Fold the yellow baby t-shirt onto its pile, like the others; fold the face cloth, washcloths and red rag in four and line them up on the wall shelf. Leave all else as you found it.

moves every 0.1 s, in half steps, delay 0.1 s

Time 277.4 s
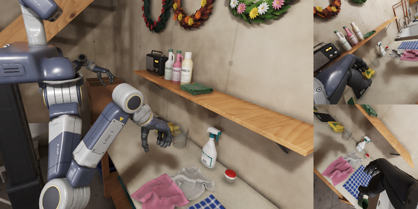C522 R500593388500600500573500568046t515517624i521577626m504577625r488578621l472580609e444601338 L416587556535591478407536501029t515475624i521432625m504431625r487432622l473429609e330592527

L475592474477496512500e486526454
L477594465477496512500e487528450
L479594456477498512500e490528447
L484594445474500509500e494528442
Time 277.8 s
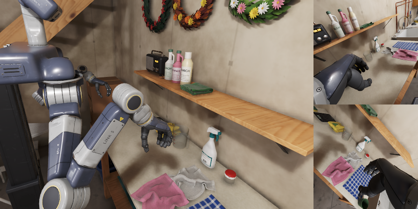C522 R500593388500600500573500568046t515517624i521577626m504577625r488578621l472580609e444601338 L411608549527589464404527493029t515475624i521432625m504431625r487432622l473429609e327598516

L489592436474500506500e498530441
L495588425475502505500e502530439
L503582419475504505500e509530440
L513572411475506502500e516530440
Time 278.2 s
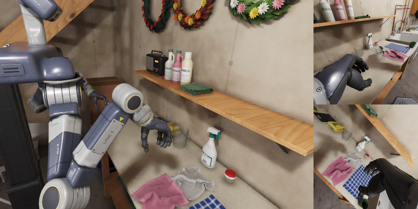C522 R500593388500600500573500568046t515517624i521577626m504577625r488578621l472580609e444601338 L409627534523581446403520489029t515475624i521432625m504431625r487432622l473429609e326605503

L522564406474508499500
L533552402477508496500
L542540402478510492500e533530446
L552528402481512489500e540530450
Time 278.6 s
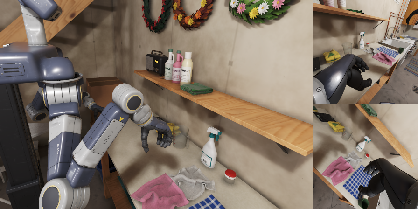C522 R500593388500600500573500568046t515517624i521577626m504577625r488578621l472580609e444601338 L415640513521569431402520491029t515475624i521432625m504431625r487432622l473429609e330611490

L557518405483514489500e546528455
L564506410486516486500e551526462
L570494415490516484500e554526467
L573482423496516480500e557524473
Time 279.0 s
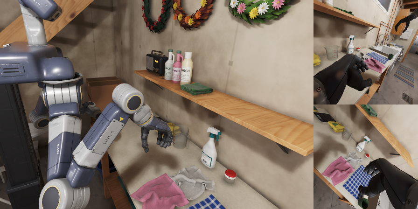C522 R500593387500600500573500568046t515517624i521577626m504577625r488578621l472580609e444601338 L428643492519558421404529498029t515475624i521432625m504431625r487432622l473429609e340618480

L574474432500518479500e561522481
L572468440503518479500e564518489
L570464449505518478500e564516496
L565460458510518479500e561514505
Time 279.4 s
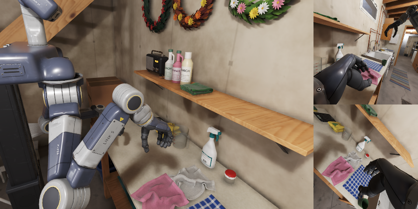C522 R500593387500600500573500568046t515517624i521577626m504577625r488578621l472580609e444601338 L443638478517555418409541509029t515475624i521432625m504431625r487432622l473429609e353622475

L560460467512518479500e558510512
L555462473517516480500e555508518
L548464480521516481500
L543468489523516483500
